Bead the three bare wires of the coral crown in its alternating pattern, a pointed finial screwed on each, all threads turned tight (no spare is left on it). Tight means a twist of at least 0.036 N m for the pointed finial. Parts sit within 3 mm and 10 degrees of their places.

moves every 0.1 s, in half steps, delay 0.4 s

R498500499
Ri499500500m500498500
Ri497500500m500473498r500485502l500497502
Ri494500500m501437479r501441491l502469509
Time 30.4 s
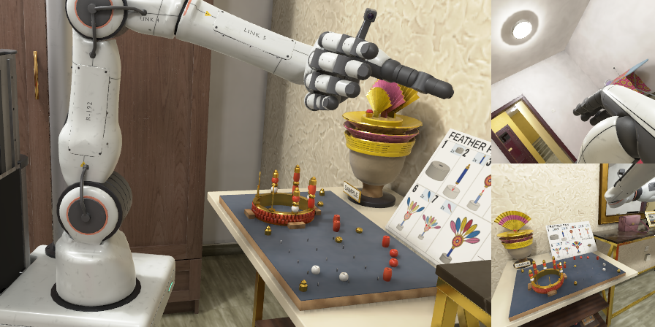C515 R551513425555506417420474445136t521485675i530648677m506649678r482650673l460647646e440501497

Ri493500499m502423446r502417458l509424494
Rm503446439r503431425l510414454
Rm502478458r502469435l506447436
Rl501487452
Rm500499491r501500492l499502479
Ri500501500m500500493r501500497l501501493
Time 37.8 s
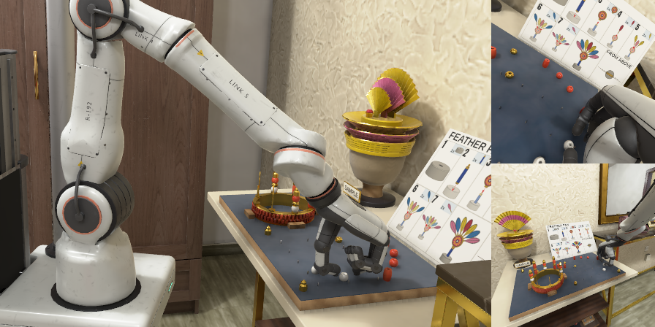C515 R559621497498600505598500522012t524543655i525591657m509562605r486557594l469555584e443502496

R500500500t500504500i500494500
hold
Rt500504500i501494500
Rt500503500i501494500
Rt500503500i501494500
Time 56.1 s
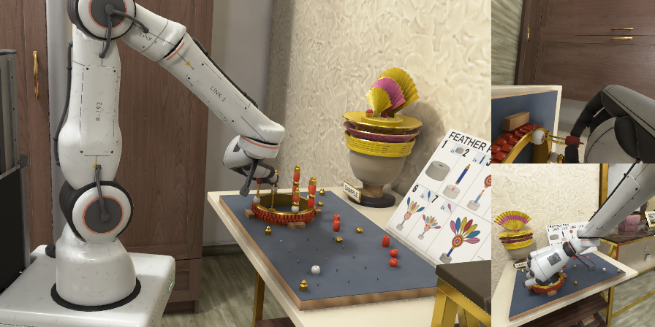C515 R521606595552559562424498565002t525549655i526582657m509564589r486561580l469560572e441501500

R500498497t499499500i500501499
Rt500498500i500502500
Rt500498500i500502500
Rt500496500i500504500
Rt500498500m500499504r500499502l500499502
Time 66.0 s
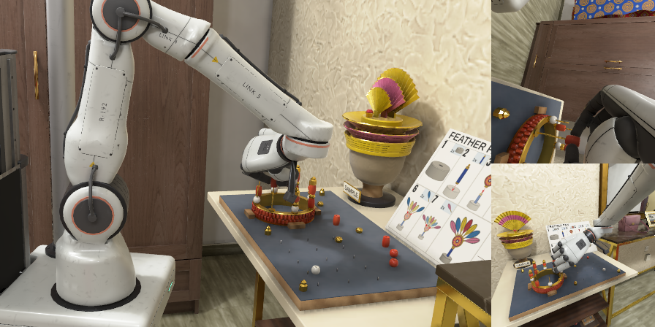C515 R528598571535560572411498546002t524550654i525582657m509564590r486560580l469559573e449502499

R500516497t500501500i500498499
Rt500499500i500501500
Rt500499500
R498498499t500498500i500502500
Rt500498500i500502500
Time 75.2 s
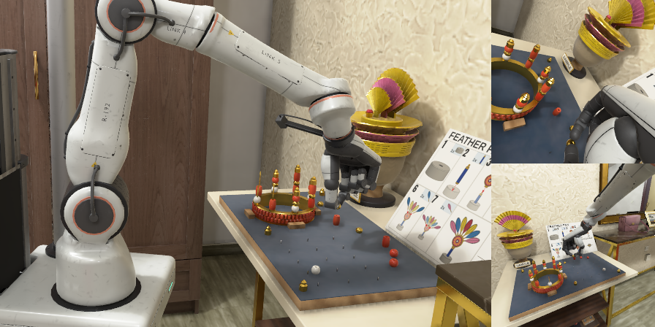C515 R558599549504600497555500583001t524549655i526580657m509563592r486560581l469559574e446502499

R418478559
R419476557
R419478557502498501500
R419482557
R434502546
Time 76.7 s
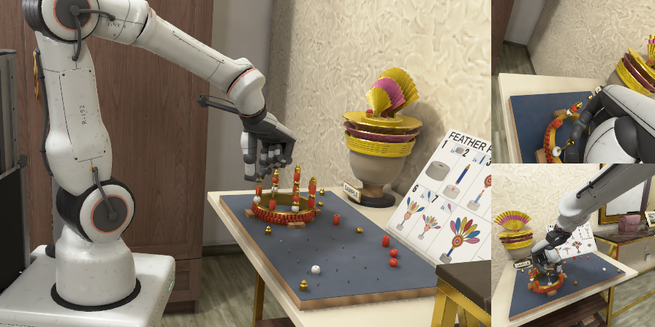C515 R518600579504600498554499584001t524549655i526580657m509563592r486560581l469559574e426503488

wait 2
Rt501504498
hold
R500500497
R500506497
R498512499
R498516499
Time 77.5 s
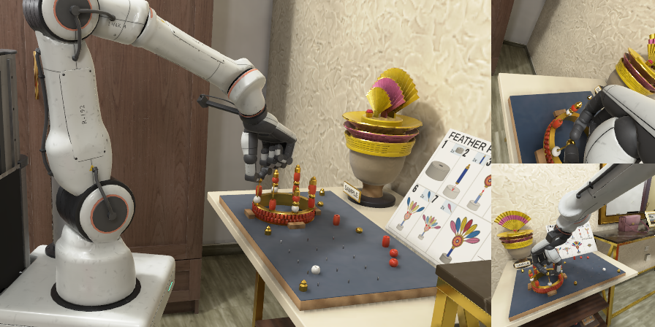C515 R519600579504600498554499584001t525549655i526580657m509563592r486560581l469559574e426502489

R498516499
R500520497
R500524497
R500526497
R498524499t501503499i500497499
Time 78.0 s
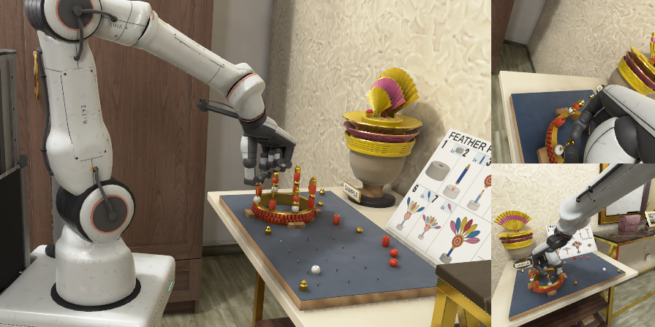C515 R518603579504600498554499584001t525549655i526580657m509563592r486560581l469559574e427502489

R498514499t500501500i500499500
Rt500499500i500501500
R500498497t500498500i500502500
Rt500497500i500503500
Rt500496500i500505500m500500502r500499502l500499502
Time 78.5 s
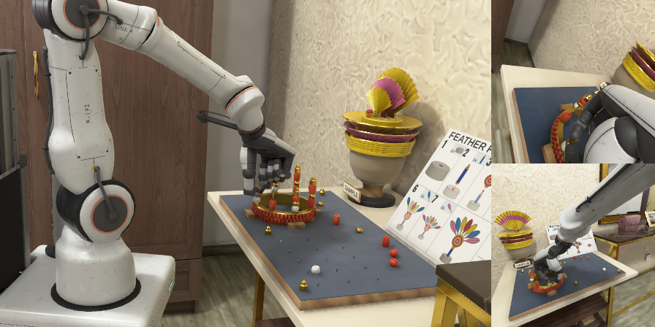C515 R518609579504600498554500584000t525550655i526580657m509563592r486560581l469559574e429502491

Rt500496500i499506499m500499507l500500504
Rt500498500m500500509r500498509l500500505
Rm500500508l501498507
Rm500500503r500499506l501497505
Rm500500503r500500503l501498504
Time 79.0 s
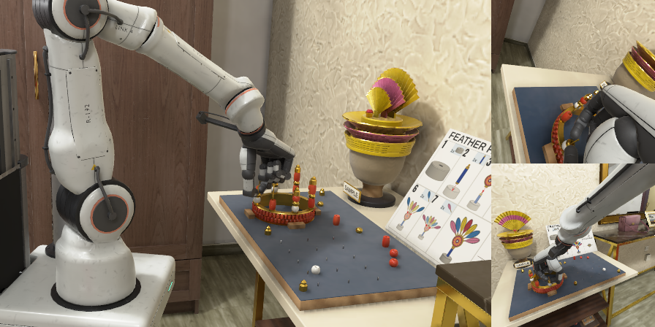C515 R518609579504600498554499584006t525546655i526585657m509563593r486559583l469558575e429502491

Rm500500503r500500503
hold
Rm500500502
hold
R498496499
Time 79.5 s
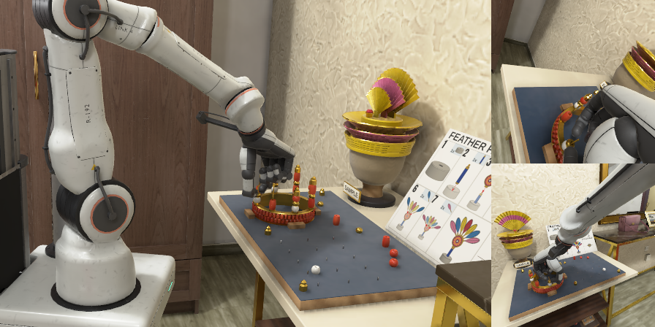C515 R518609579504600498554499584009t525545655i525588657m509562602r486557592l470556583e429502491

R498486499
R501470498t500498500i500502500
R501446498
R504426498
R523416492498498499500
R546424484
R574454477495498496500
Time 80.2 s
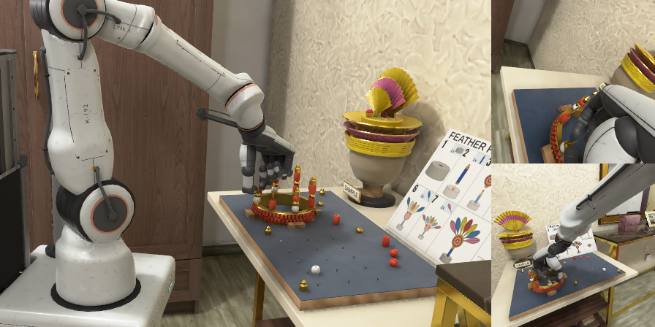C515 R518606579504600498554499584009t525545655i525589657m509562605r486557594l470556584e428502490

R593484471493498493500
R601500470494498491500
R602502468495498489500
R602502468495498489500
R599502468494498491500
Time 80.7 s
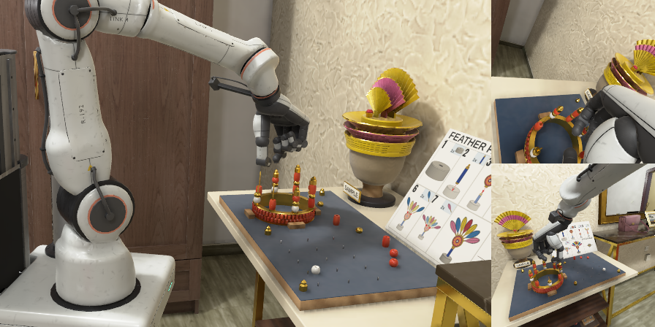C515 R530588575507600496553500585012t525543655i525590657m509562605r486557594l470556584e430502493

R599502468494500491500
R599504468495500489500
R596514470494498488500
R592528472494498488500
R567558479497500490500
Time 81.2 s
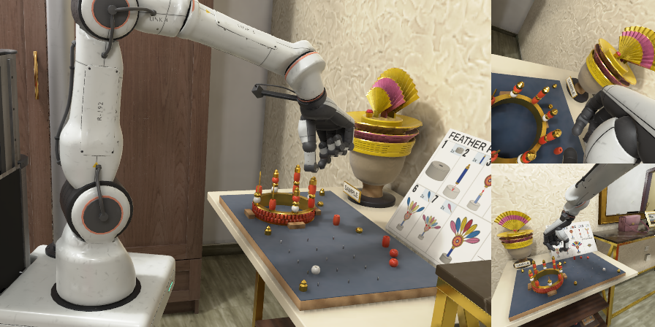C515 R555588568513599492551500586012t525543655i525590657m509562605r486557594l470556584e443502500

R538584485
R513590492
R502584497
R498562499
R496542499
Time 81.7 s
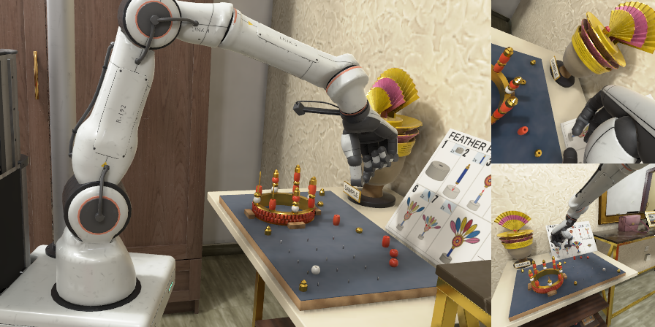C515 R581598560520597488550501587012t525543655i525590657m509562605r486557594l470556584e463506506

R496518499
hold
hold
hold
hold
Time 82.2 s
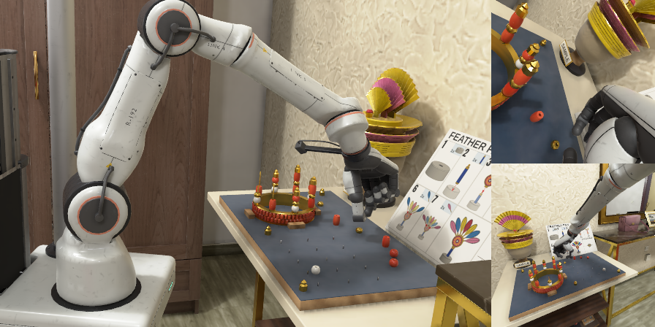C515 R582615559521597487550500587012t525543655i525590657m509562605r486557594l470556584e468507507

hold
R497496498
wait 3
R496508499
R492516501
R489524502
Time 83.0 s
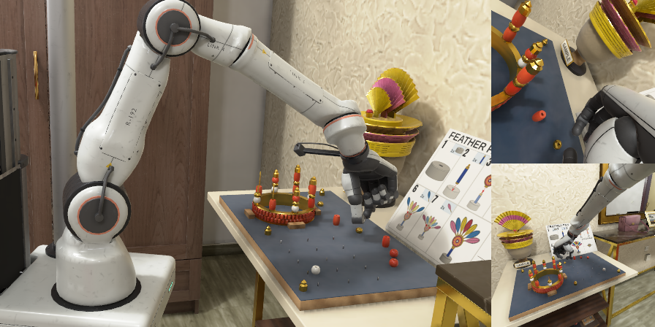C515 R582615559521597488550500587012t525543655i525590657m509562605r486557594l470556584e467507507

R490524503500498500500
R494520501
R496516499
hold
hold
R498496499
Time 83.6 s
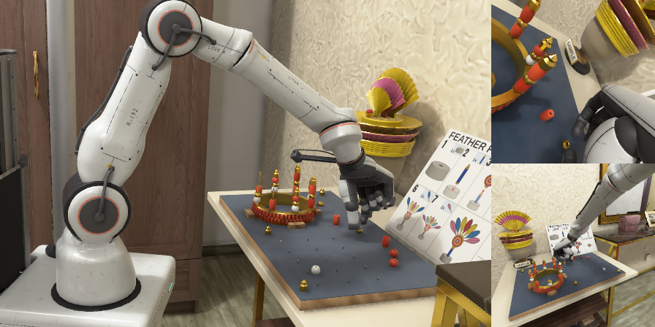C515 R581620560521597488550500587012t525543655i525590657m509562605r486557594l470556584e469508508

Rt500504500i500497500
Rt499506500i500495500
Ri500495500
Rt500503500i501495500
Rt500502500i500495500
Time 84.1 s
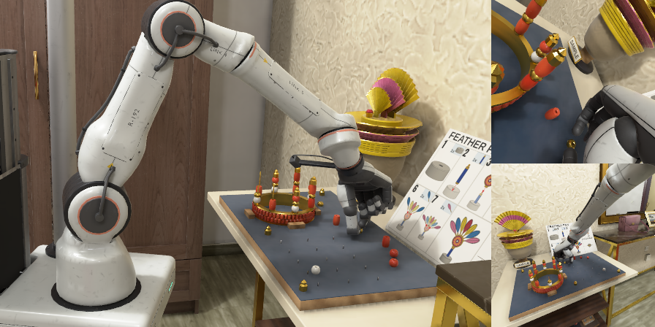C515 R580622560521597488549500587011t525544655i525590657m509562605r486557594l470556584e469508508

Ri500495500
Rt500503500i500495500
Rt500500499i500499499
Rt501502498i501497497m500500497r500501497l501500498
Rm500500495r500500496l501501496
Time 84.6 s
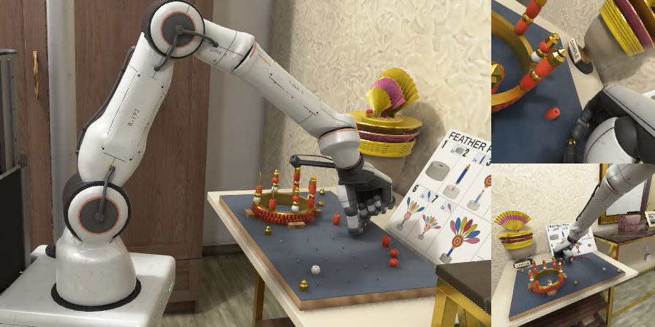C515 R580622560521597488549500587002t524549655i525583657m509562605r486557594l470556584e469508508

Rt501504499i501496499r500500496
Rt500503499i500497500m500500495r500500496l501501496
Rt500502500i500498500m500500496r500500496l500501497
Rm500500496r500501497l500501497
Rr500502498
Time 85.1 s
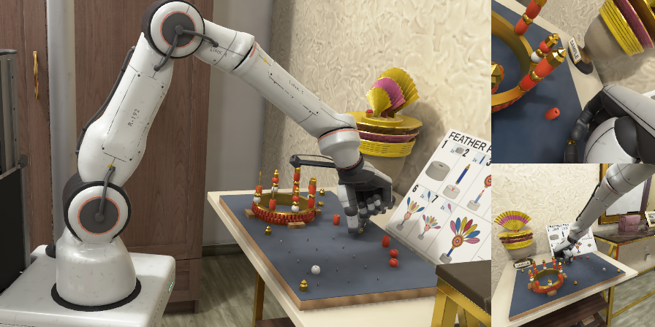C515 R580622560521597488549500587001t525549654i526581656m509562600r486557590l470556581e469508508

hold
Rt500503499
R498496499i500498499r499500499
R498486499i500497499m500500499l500500499
R500474497t501504499m500501498r500501498
R498454499t500503499m500500499r500501499
R498436499m500500501r500500501l501500501
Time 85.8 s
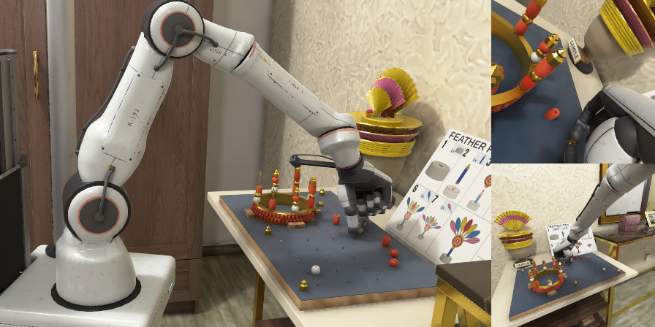C515 R580622560521597488549500587001t524550655i526581657m509562595r486559585l470558577e469508508

R496416499
R487402501m500500502
R462410505
R435424507500496500500
R411456510t501503498m500500499r500500499
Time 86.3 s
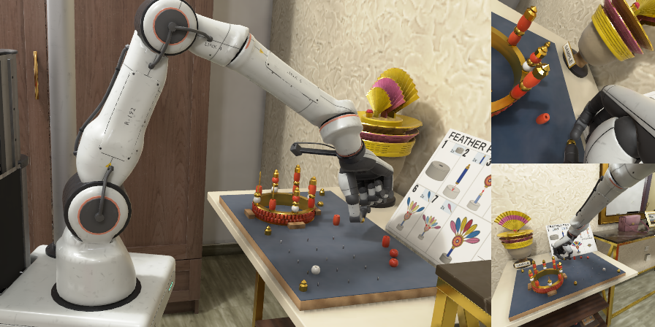C515 R580611560522597488549500587000t524550655i526581657m509562595r486559585l469558577e463506506

R397480512499494502500t501504498i501496498l500500499
R389494513499494502500t501505498m500501497r500501498l500500498
R390496512500494503500r500501497
R390496512500494503500i501495498m500501498l501501498
R392496513500494503500t500504498m500500498
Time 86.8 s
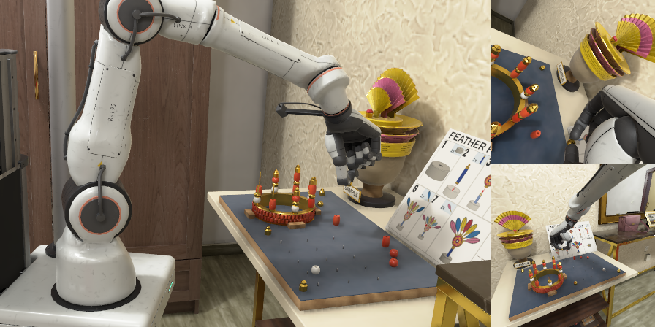C515 R568593562523597488548499588000t524550655i526581657m510562596r486559585l469558577e449502502

R399498513500494503500
R416502511500496503500
R451514506
R483524503
R497522500
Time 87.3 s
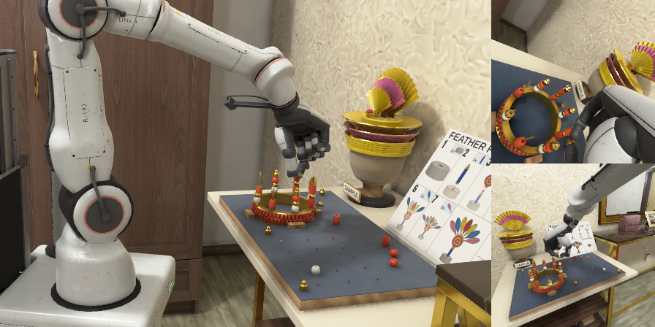C515 R539591566524597489543499590001t525550655i526581657m510563592r486560582l469558575e427502492

R500508497500498503500t500503499i500497498m500500501
Rm500500503r500500501l500499501
Rr500499502l500499502
Rm499499503r500499503l501499503
hold
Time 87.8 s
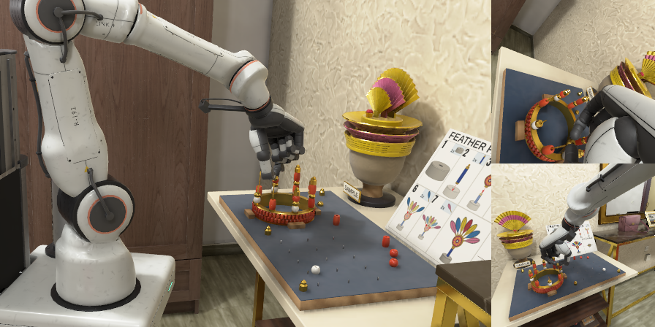C515 R527595568523597490542500591001t525550655i526581657m510563591r486560582l470559574e421503487

R500500500
hold
hold
hold
R500506497
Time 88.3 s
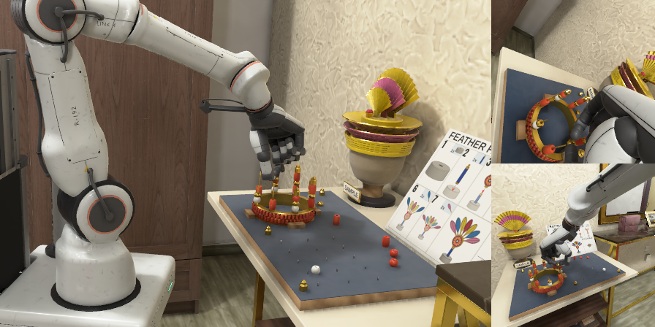C515 R527595568522597490541500591000t525550655i526581657m509562595r486559585l470557577e421503487

R500514497500502500500
R500518497
R500516500
R500524500
R500532497
R500532497
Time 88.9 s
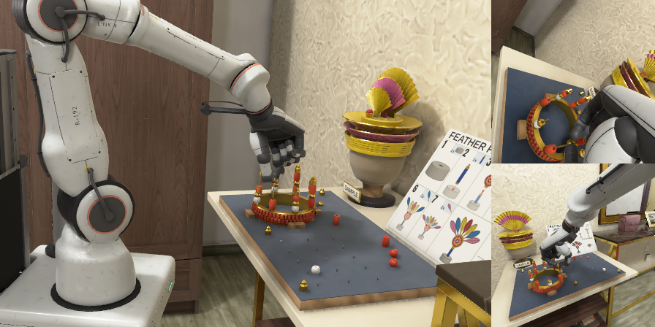C515 R527596568522597490542500591000t524550655i526581657m509562595r486559585l470557577e422503487

R500524497t500503499i500498499m500500501
R498514499t500501500i500499500
Rt500499500i500501500m500500499
Rt500498500i500501500m500500499
Rt500497500i500503500m500500501
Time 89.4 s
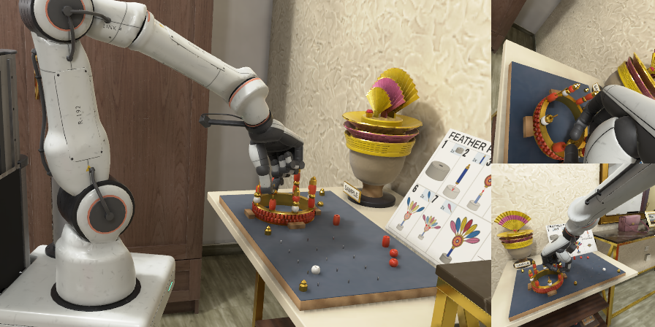C515 R527604568522597490542500591000t524550655i526581657m509562595r486559585l470557577e424503489

Rt500495500i499507500m500500503r500500503l500499502
Rt500497500m500500503r500498504l500499505
Rm500500503r500497505l500499506
Rm500500503r500498504l501499503
Rm500500503r500500503l500500502
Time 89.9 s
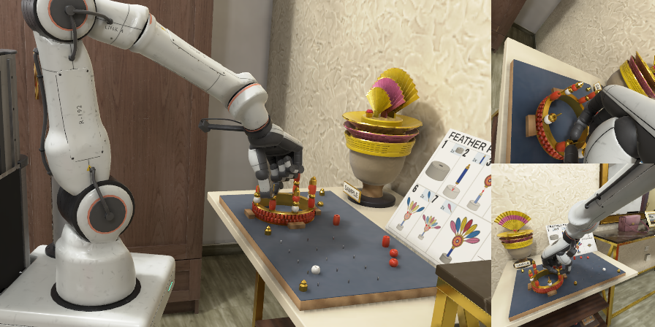C515 R527606568522597490542500591003t524547655i526583657m509562596r486559585l470557577e425503489

Rm500500503
Rm500500503r499501502l500500501
Rm500500503
Rm500500503
Rm500501503
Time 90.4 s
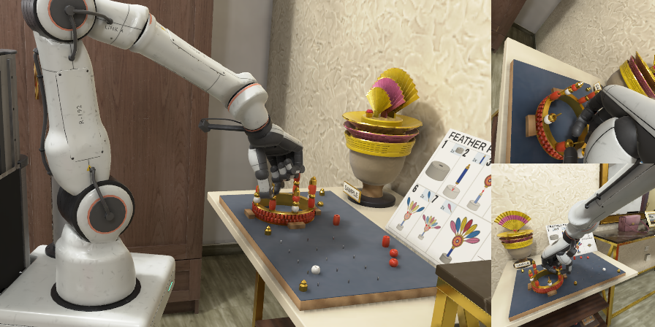C515 R527606568522597490542500591009t524545655i525589657m509561601r486557592l469556584e425503489

R500496497
R501486498
R501470498t500498499i500502499
R502446501
R505430504500498500500t500498500
R512442514500490500500
R524462522499482502500
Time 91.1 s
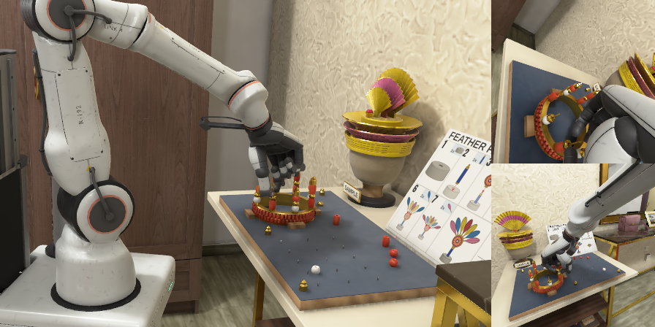C515 R527604568522597490542500591009t524545655i525589657m509562605r486557593l469556584e424503489

R534482532499474504500
R539492538499466504500
R544498542499464504500
R544498544502464504500
R547498544502462504500
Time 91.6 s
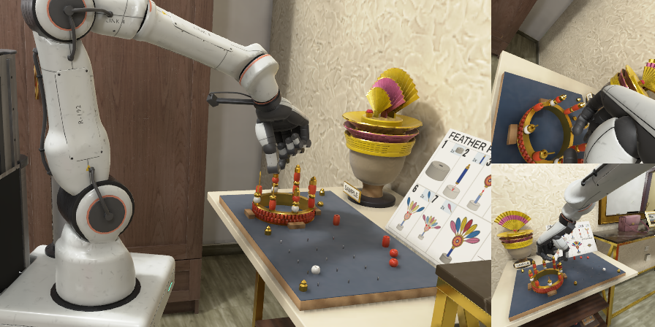C515 R531590572523597492533501595012t524543655i525591656m509562606r486557593l469556584e425503489

R547498544502462504500
R548498547501464506500
R546498546501464506500
R547496544502464504500
R546498543502464504500
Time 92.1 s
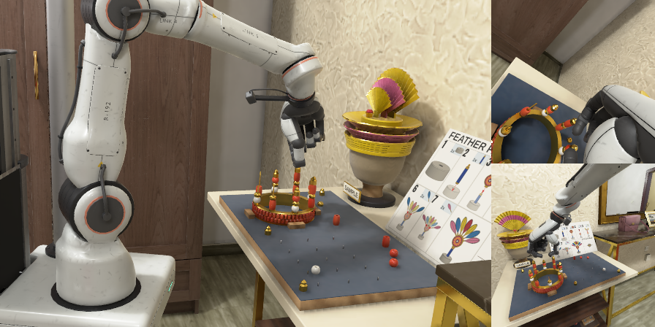C515 R543589585521598498498502600012t524543655i525591656m509562606r486557593l469556584e445502502

R542500541502464504500
R537504537499466504500
R533510533499468504500
R527524527500472503500
R520552520502484501500
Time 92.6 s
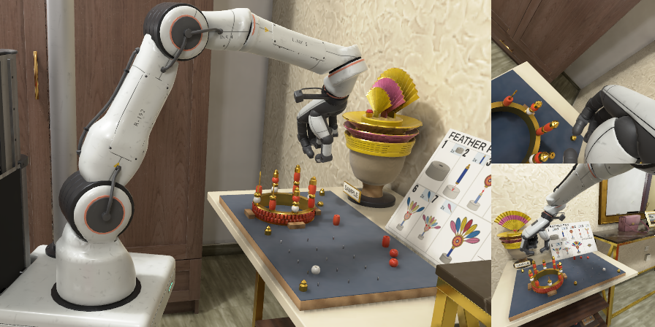C515 R556589598516599505464502593012t524543655i525591656m509562606r486557593l469556584e470510516

R515578516
R507588510
R500580503
R497558498
R498536496
